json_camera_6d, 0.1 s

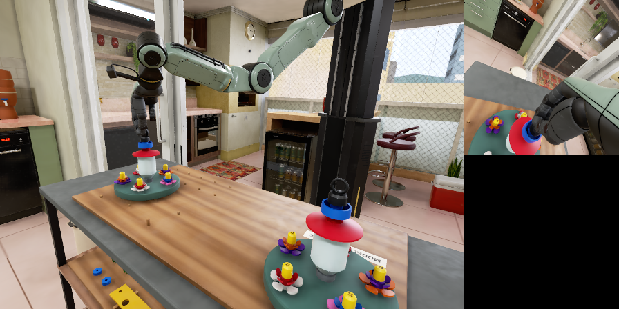R -289 -75 747, -3 96 28, -49 -25 84, 0, tips 20 54 146, 30 57 146, 9 65 148, -13 49 73. Base. Camera 345, 3 -96 -26
{"arm": {"position": [-0.289, -0.075, 0.747], "rotation": [-0.874, 0.112, -0.474, -0.486, -0.255, 0.836], "gripper": 0.000, "thumb": [0.020, 0.054, 0.146], "index": [0.030, 0.057, 0.146], "middle": [0.009, 0.065, 0.148], "ring": [-0.013, 0.049, 0.073]}, "base": [0.000, 0.000, 0.000]}

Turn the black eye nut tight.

{"arm": {"position": [-0.292, -0.072, 0.747], "rotation": [-0.935, 0.067, -0.347, -0.353, -0.258, 0.900], "gripper": 0.000, "thumb": [0.025, 0.083, 0.130], "index": [0.027, 0.048, 0.142], "middle": [0.007, 0.049, 0.140], "ring": [-0.013, 0.050, 0.070]}, "base": [0.000, 0.000, 0.000]}
